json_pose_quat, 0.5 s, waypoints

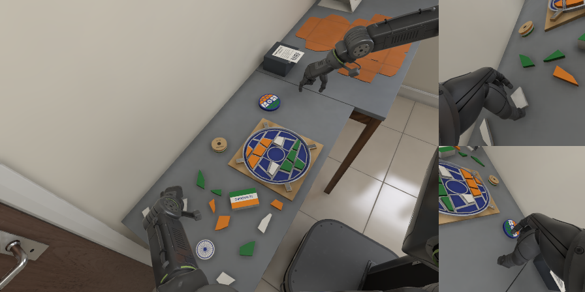R 463 -328 115, 0 0 -100, 88 48 0, 37, tips 12 5 105, 13 73 105, 5 37 62, -8 34 55, -18 33 50. L 613 239 26, 0 0 -100, -69 72 0, 33, tips 12 -8 105, 12 -70 105, 5 -37 62, -8 -34 56, -18 -33 50. Base. Camera 301 350 757, 39 -40 -83, -81 -58 -9
{"right": {"position": [0.463, -0.328, 0.115], "rotation": [0.000, -0.510, -0.860, -0.001], "gripper": 0.037, "thumb": [0.012, 0.005, 0.105], "index": [0.013, 0.073, 0.105], "middle": [0.005, 0.037, 0.062], "ring": [-0.008, 0.034, 0.055], "little": [-0.018, 0.033, 0.050]}, "left": {"position": [0.613, 0.239, 0.026], "rotation": [0.001, -0.374, 0.927, 0.000], "gripper": 0.033, "thumb": [0.012, -0.008, 0.105], "index": [0.012, -0.070, 0.105], "middle": [0.005, -0.037, 0.062], "ring": [-0.008, -0.034, 0.056], "little": [-0.018, -0.033, 0.050]}, "base": [0.000, 0.000, 0.000]}

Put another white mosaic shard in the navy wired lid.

{"right": {"position": [0.464, -0.328, 0.115], "thumb": [0.013, 0.005, 0.105], "middle": [0.005, 0.037, 0.061], "little": [-0.017, 0.033, 0.049]}, "left": {"position": [0.614, 0.239, 0.013], "rotation": [0.002, -0.375, 0.927, -0.001], "gripper": 0.024, "thumb": [0.012, -0.014, 0.105], "index": [0.012, -0.063, 0.105], "little": [-0.018, -0.033, 0.049]}, "base": [0.001, 0.000, 0.000]}
